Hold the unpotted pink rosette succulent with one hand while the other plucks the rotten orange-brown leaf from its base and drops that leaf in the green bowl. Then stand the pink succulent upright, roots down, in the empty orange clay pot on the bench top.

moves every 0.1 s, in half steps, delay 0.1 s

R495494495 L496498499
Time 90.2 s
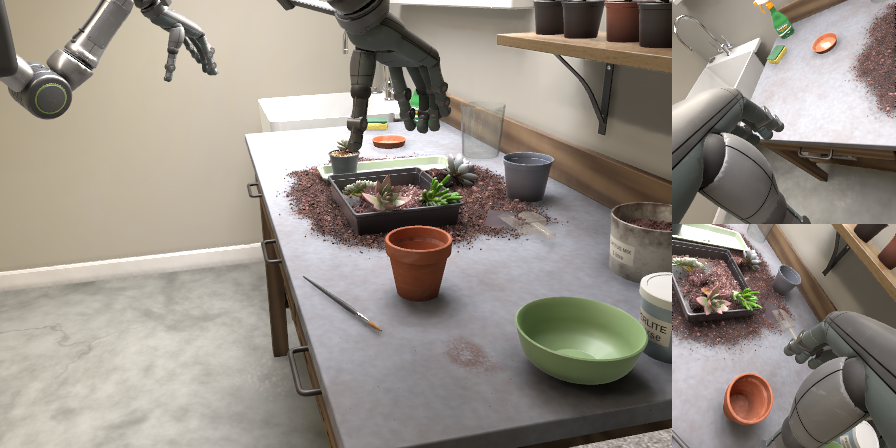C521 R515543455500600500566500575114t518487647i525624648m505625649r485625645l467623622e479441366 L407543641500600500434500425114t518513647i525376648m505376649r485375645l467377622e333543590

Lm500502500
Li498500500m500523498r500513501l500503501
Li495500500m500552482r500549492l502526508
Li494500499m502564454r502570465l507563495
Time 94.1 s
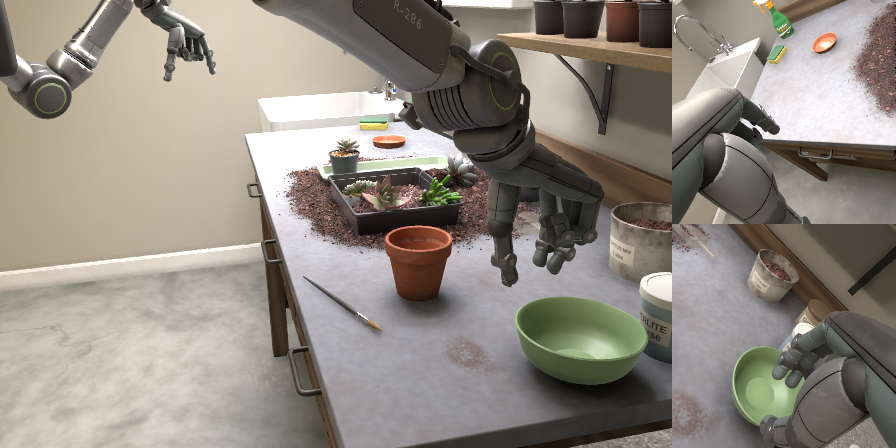C521 R552572405504600503586495551040t518525648i528583649m507583649r488548579l474546571e466479347 L407543641500600500434500425083t518513647i518376647m507448589r489453579l475453571e333543590

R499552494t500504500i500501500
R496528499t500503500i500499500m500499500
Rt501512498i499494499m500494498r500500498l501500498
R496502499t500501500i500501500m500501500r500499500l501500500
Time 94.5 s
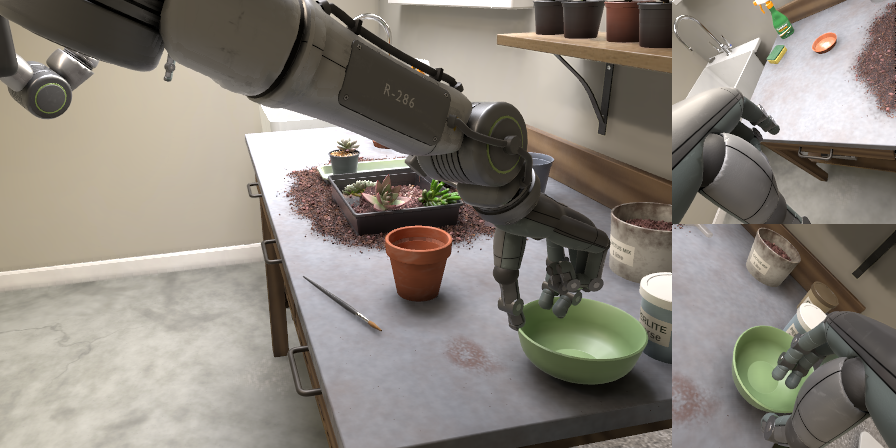C521 R553584401504600503587495549037t518527648i528582649m507582649r488548579l474546571e463493347 L407543641500600500434500425083t518513647i518376647m507448589r489453579l475453571e333543590

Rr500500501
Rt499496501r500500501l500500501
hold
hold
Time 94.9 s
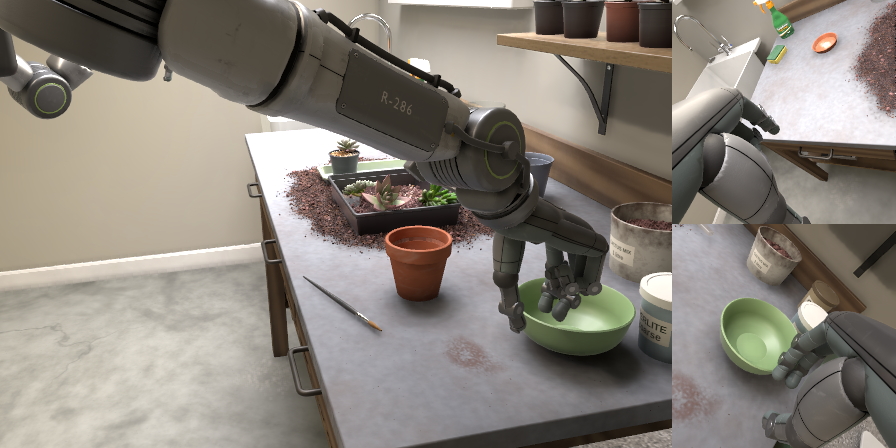C521 R553585401505600503587495549035t518529648i528582649m507582649r488548579l475546571e463494347 L407543641500600500434500425083t518513647i518376647m507448589r489453579l475453571e333543590

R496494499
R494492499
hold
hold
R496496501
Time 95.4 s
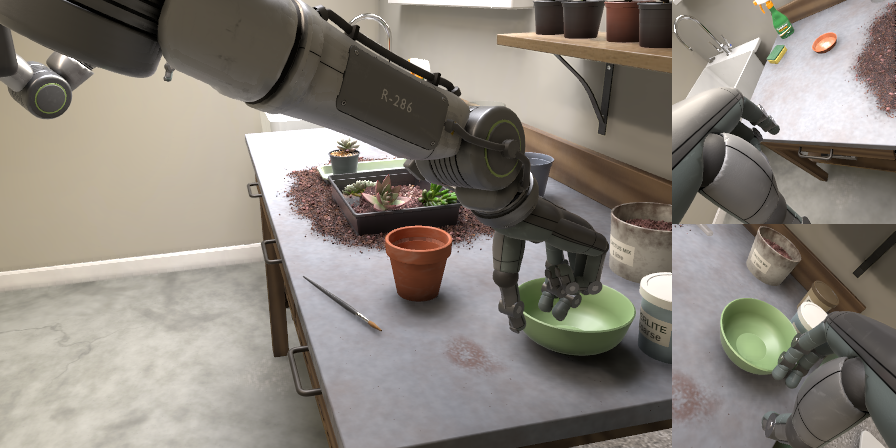C521 R553584400505600503587495549037t518529648i528583649m507583649r488548579l475546571e463493347 L407543641500600500434500425083t518513647i518376647m507448589r489453579l475453571e333543590

hold
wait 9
R499496504500498500500
R504496509500492500500
R511498517500484500500
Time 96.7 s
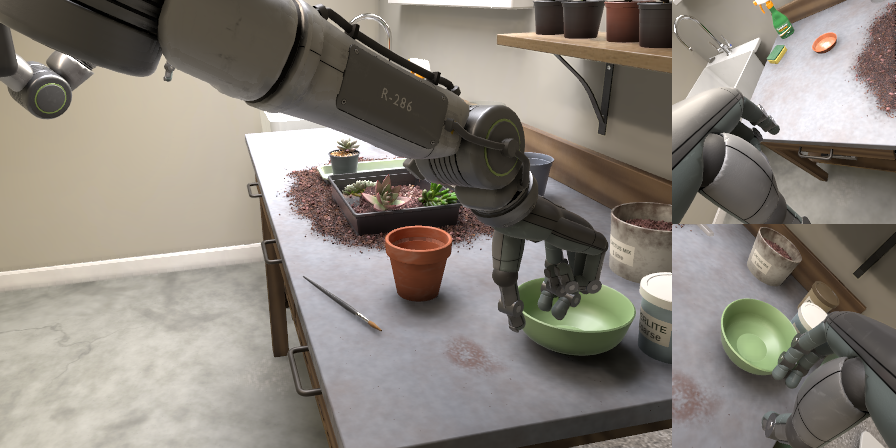C521 R553584401505600503587495549037t518529648i528583649m507583649r488548579l475546571e463493347 L407543641500600500434500425083t518513647i518376647m507448589r489453579l475453571e333543590

R518500522500476500500
R524502530500470500500
R527502535500464500500
R525500536500464500500
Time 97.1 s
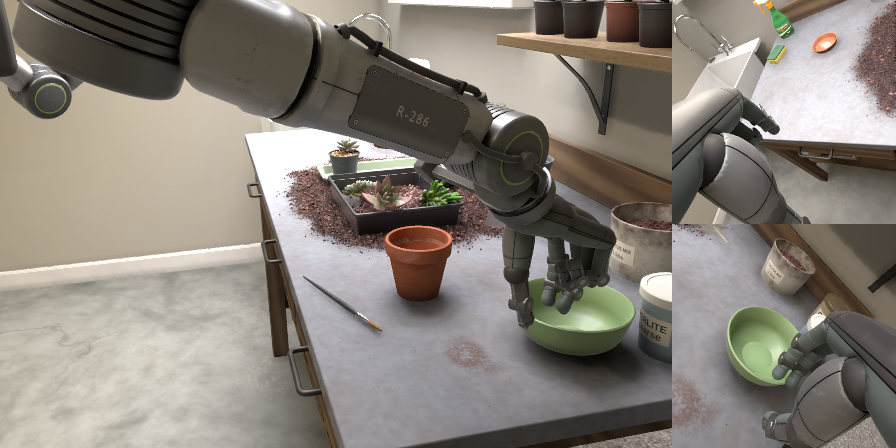C521 R556584404504600503581495558037t518529648i528583649m507583649r488548579l475546571e465497350 L407543641500600500434500425083t518513647i518376647m507448589r489453579l475453571e333543590

R521500533500468498500
R517498526500476498500
R511498517500482498500
R504498509
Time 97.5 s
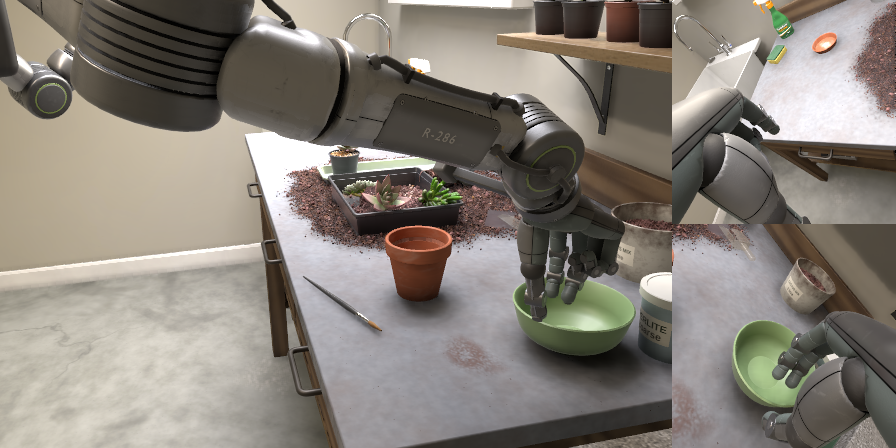C521 R561585410504600504568495573037t518529648i528583649m507583649r488548579l475546571e469504356 L407543641500600500434500425083t518513647i518376647m507448589r489453579l475453571e333543590

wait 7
R498496500
hold
hold
hold
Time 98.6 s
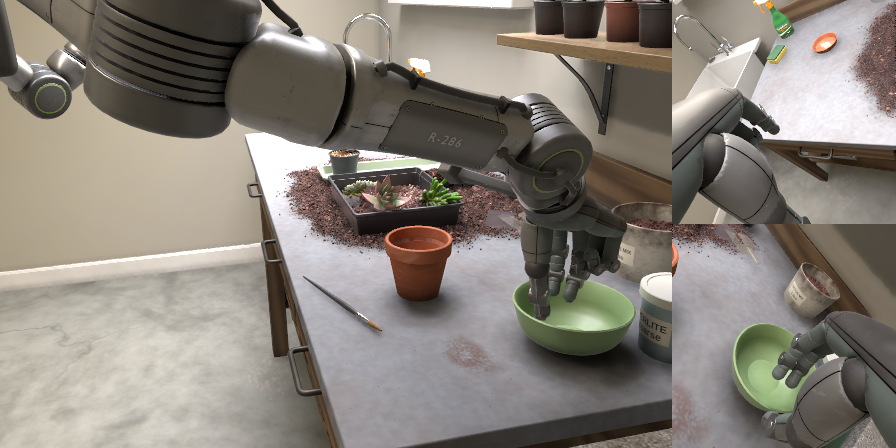C521 R561585411504600504566495575037t518529648i528583649m507583649r488548579l475546571e470505358 L407543641500600500434500425083t518513647i518376647m507448589r489453579l475453571e333543590

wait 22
R496508499
R496522501
R498538502
R499546504
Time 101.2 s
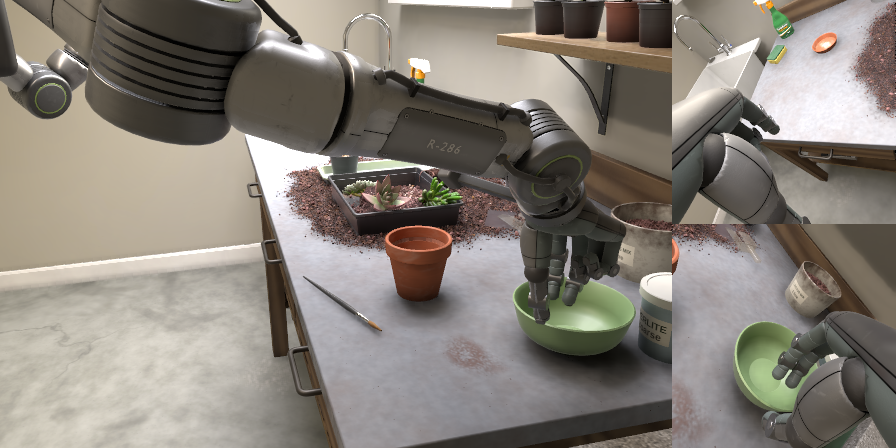C521 R561587411504600504566495575037t518529648i528583649m507583649r488548579l475546571e470506358 L407543641500600500434500425083t518513647i518376647m507448589r489453579l475453571e333543590

R501550504
R503546507
R503542507
R501534506
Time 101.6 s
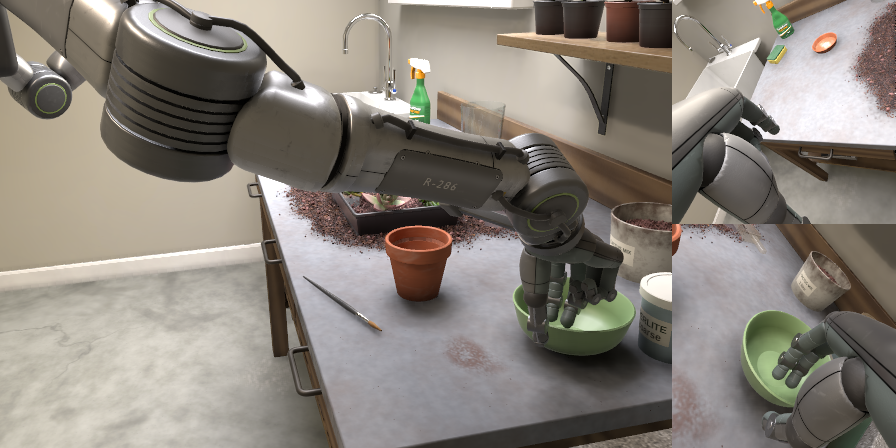C521 R562596411503600504566495575037t518529648i528583649m507583649r488548579l475546571e470514362 L407543641500600500434500425083t518513647i518376647m507448589r489453579l475453571e333543590

hold
R498510502
hold
hold
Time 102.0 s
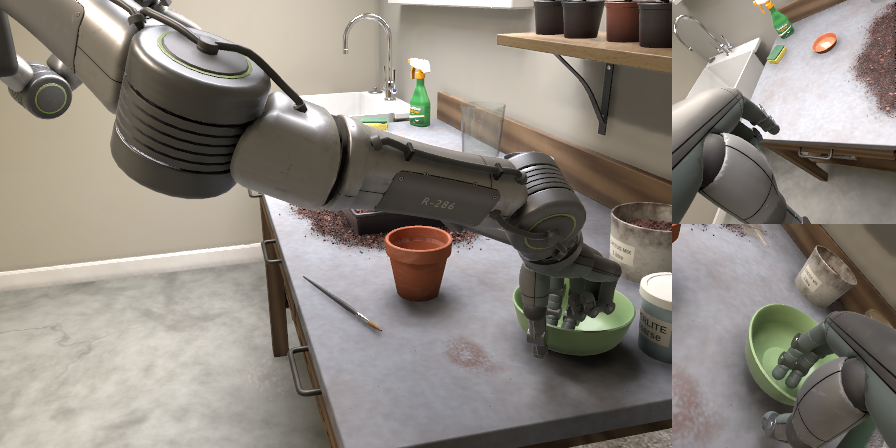C521 R562599412503600504566495575037t518529648i528583649m507583649r488548579l475546571e470518365 L407543641500600500434500425083t518513647i518376647m507448589r489453579l475453571e333543590

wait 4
Rt500503500i500498500m500498500
Rt500505500i500495500m500495500
Rt500505500
Rt500504500i500495500m500495500
Rt500504500i500495500m500495500
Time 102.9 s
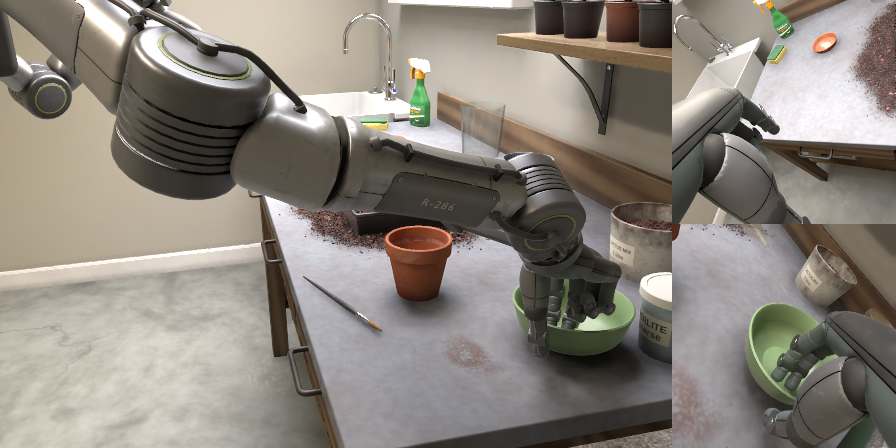C521 R562600412504600504566495575028t518533648i528579649m507579649r488548579l475546571e470518365 L407543641500600500434500425083t518513647i518376647m507448589r489453579l475453571e333543590

Rt500504500i500495500m500495500
Rt500504500i500495500m500495500
Rt500504500i500495500m500495500
Rt500504500i500495500m500495500
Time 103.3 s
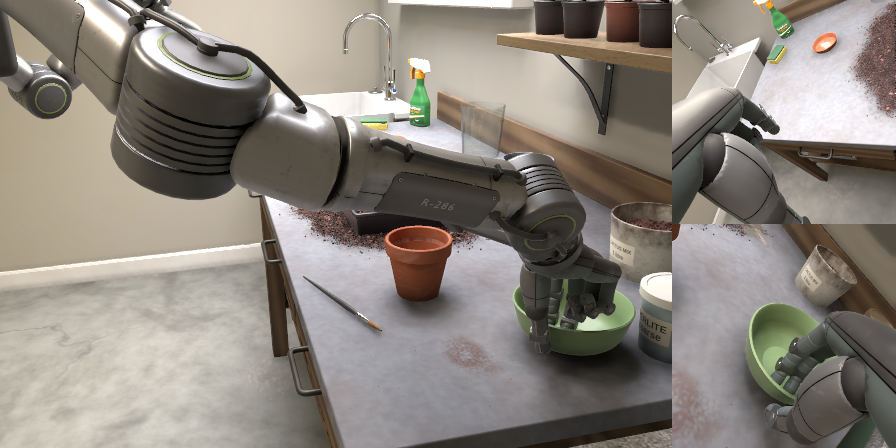C521 R562600412504600504566495575019t518537648i528574649m507574649r488548579l475546571e470518365 L407543641500600500434500425083t518513647i518376647m507448589r489453579l475453571e333543590

Rt500504500i500495500m500495500
Rt499504500i500495500m500495500
Rt499504500i500494500m500495500
Rt500504500i500494500m500495500
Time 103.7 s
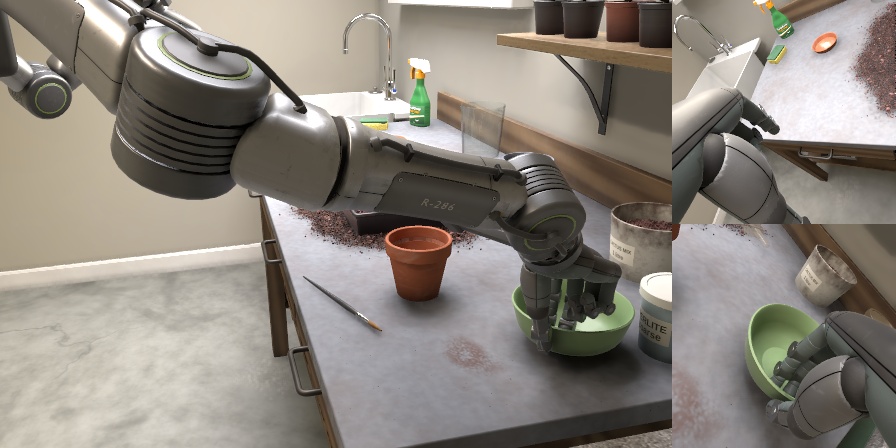C521 R562600412504600504566495575007t518542648i528567649m507567649r488548579l475546571e470518365 L407543641500600500434500425083t518513647i518376647m507448589r489453579l475453571e333543590

Rt500501500i500497500m500498500
Rt501508497i499497498m500497498r500500498l500500499
Rt502515494i498494496m499495496r500500496l501500497
Rt502519493i498492496m499492495
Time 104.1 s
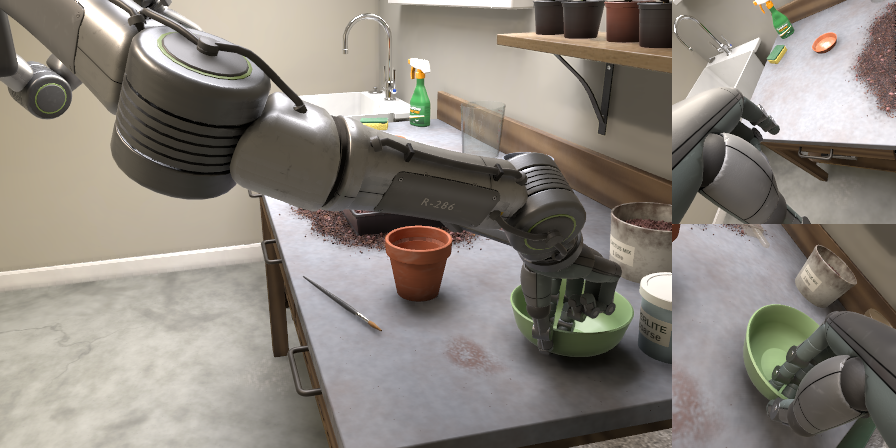C521 R562600412504600504566495575002t518543648i528563650m508563649r488548578l475546571e470518365 L407543641500600500434500425083t518513647i518376647m507448589r489453579l475453571e333543590

Rr500500496l501501497
R496496499r500500497l501501497
R494492499505500497500r500500497l501501497
R492484498508500493500r500501497l500500497
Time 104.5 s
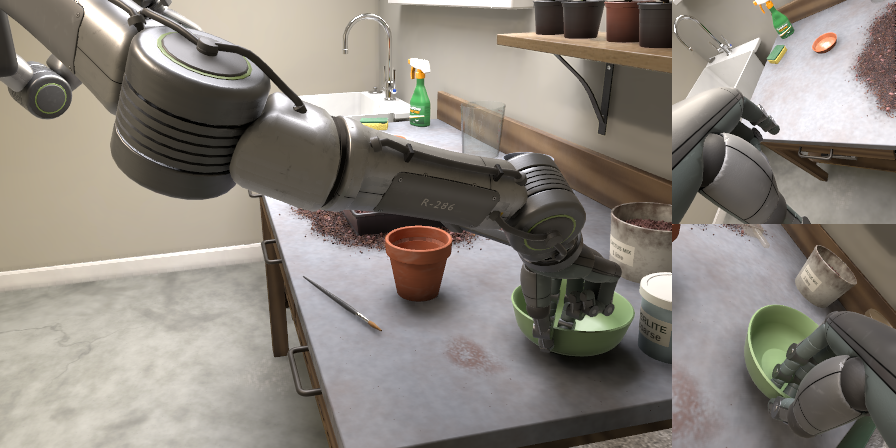C521 R562600412504600504566495575000t518545647i528563649m507563648r488548574l475547567e470518365 L407543641500600500434500425083t518513647i518376647m507448589r489453579l475453571e333543590

R488470499515500489500
R483448502516498485500r500501497l500500497
R476418509515498487500
R468388518510500490500i498491496r500501497l500501498
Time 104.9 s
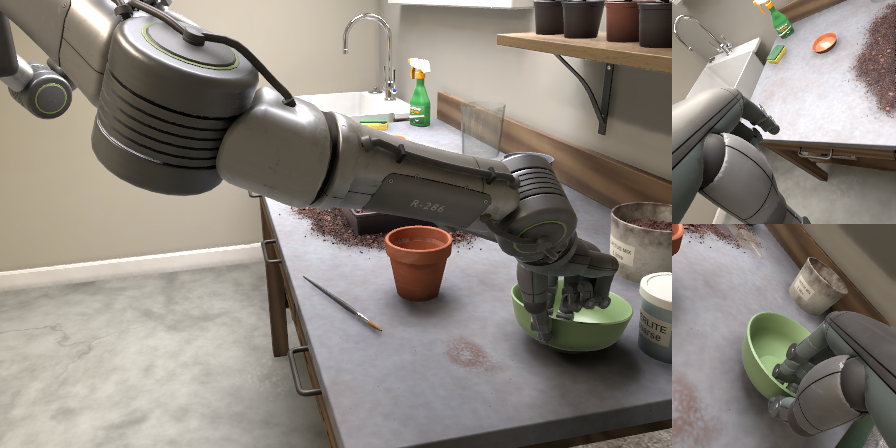C521 R562597412508599509566488575000t518546647i528564649m507563648r489548571l475547564e467515361 L407543641500600500434500425083t518513647i518376647m507448589r489453579l475453571e333543590

R459370528508498493500
R450370540507496495500
R440386561507492497500t502514495i497490496r499502499l500501499
R433408582504488499500
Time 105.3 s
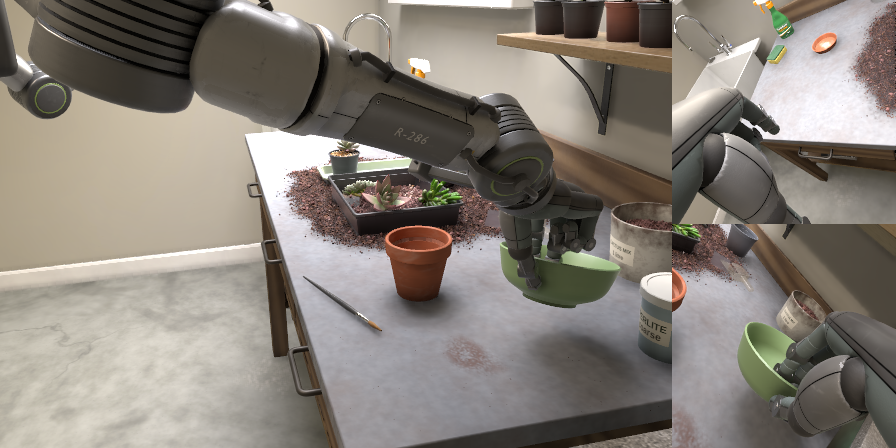C521 R556577416514598515564480574000t518547647i529564649m507564649r489549568l474548561e466496350 L407543641500600500434500425083t518513647i518376647m507448589r489453579l475453571e333543590

R426440603504484501500
R424464614502482500500
R423484620502480500500
R422490624502480500500
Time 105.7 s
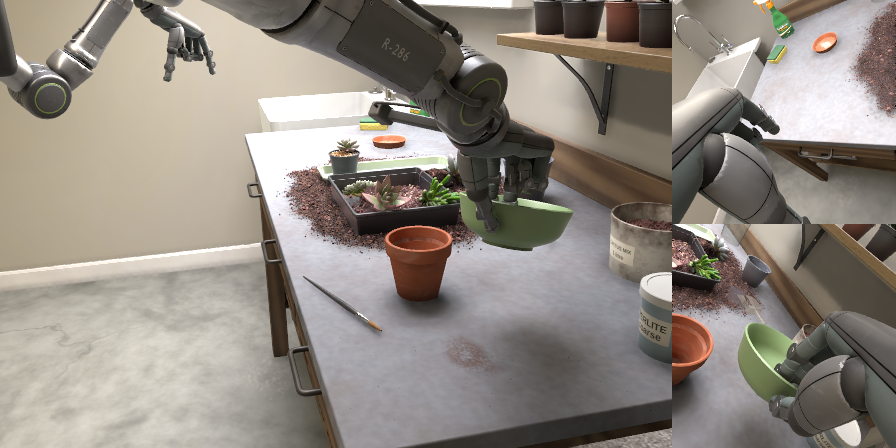C521 R546566431513598517558478579000t518547647i528564649m507564649r488551567l474549561e468483349 L407543641500600500434500425083t518513647i518376647m507448589r489453579l475453571e333543590

R421494626502480500500 L496498499
R421494626502480500500
R423494627500478498500
R423494627500478498500
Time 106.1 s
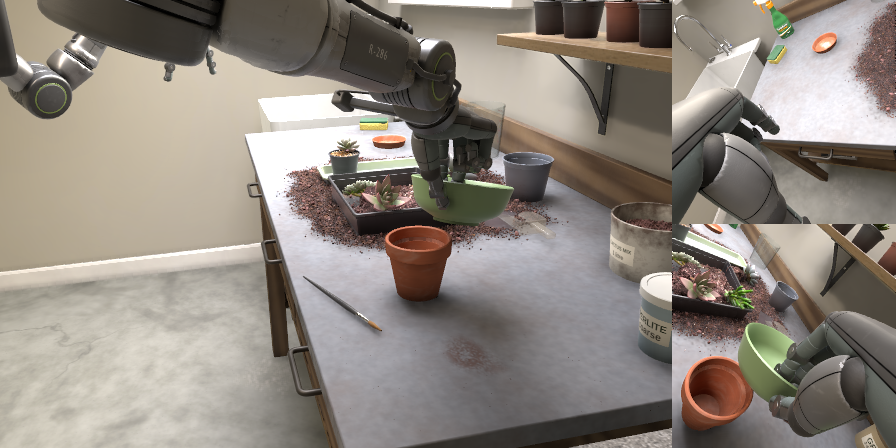C521 R533565451511598519549478585000t518547647i528564649m507564649r488551567l474549561e469495352 L407543641500600500434500425083t518513647i518376647m507448589r489453579l475453571e333543590

R424496625500478500500
R424496625502478500500
R424496625502478500500
R421496626502478500500
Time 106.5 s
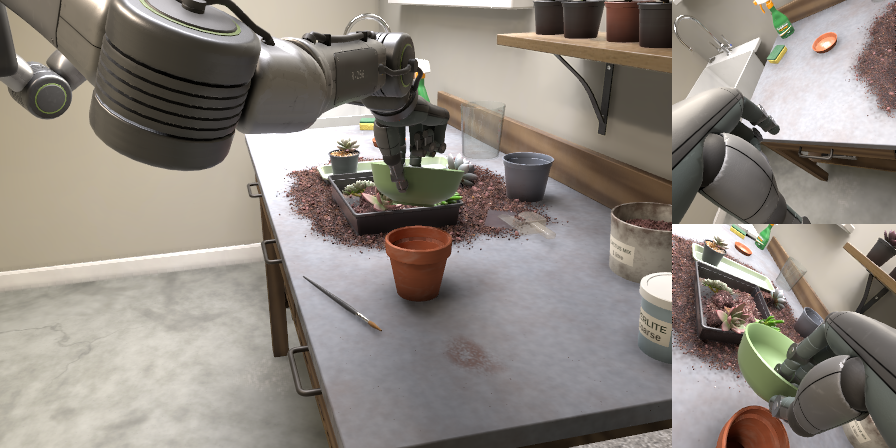C521 R522565472509598520538478590000t518547647i528564649m507564649r488551567l474549561e469514362 L407543641500600500434500425083t518513647i518376647m507448589r489453579l475453571e333543590

R421494626500480500500
R421494626500480500500
R423494627500478500500
R423496627502478500500
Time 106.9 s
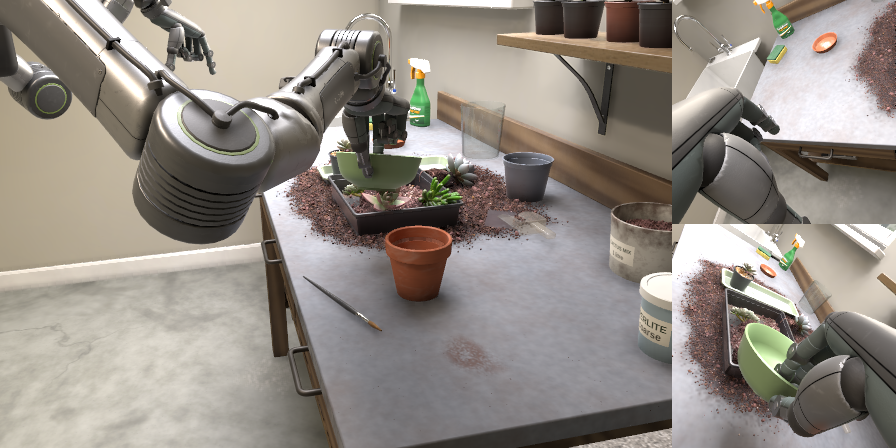C521 R511565489507598521529478593000t518547647i528564649m507564649r488551567l474549561e468535379 L407543641500600500434500425083t518513647i518376647m507448589r489453579l475453571e333543590

R423496627502478500500
R422496624502478500500
R422494624500478500500t501513495m500491495r500501499
R422494624500478500500
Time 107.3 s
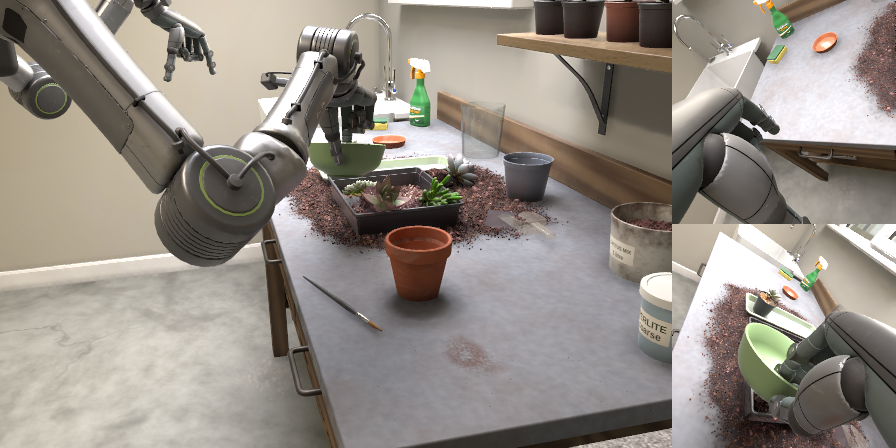C521 R499565510504597522517478596000t518547647i528564649m507564649r488551567l474549561e464552404 L407543641500600500434500425083t518513647i518376647m507448589r489453579l475453571e333543590

R423494627500480500500
R423498627500480500500
R424508623500480500500
R428524613500480500500
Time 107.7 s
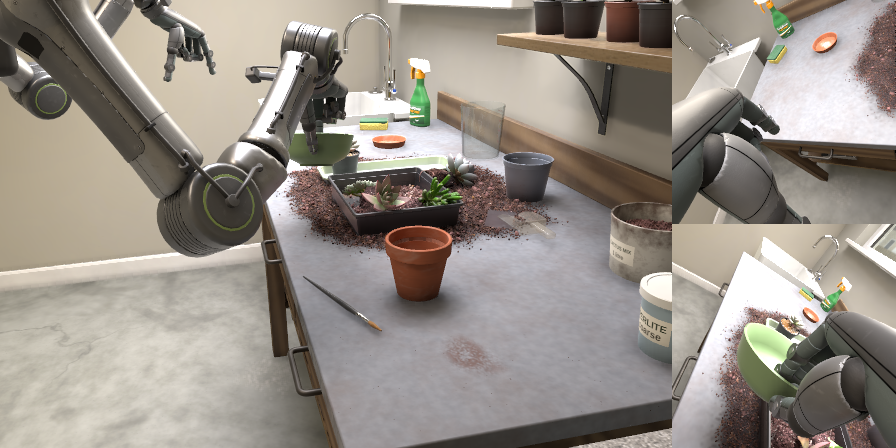C521 R485565533501598522504478597000t518547647i528564649m508564649r488552567l474549560e456561431 L407543641500600500434500425083t518513647i518376647m507448589r489453579l475453571e333543590

R441552594498484500500
R456580570496488499500
R473600541496492499500
R486610519496496499500
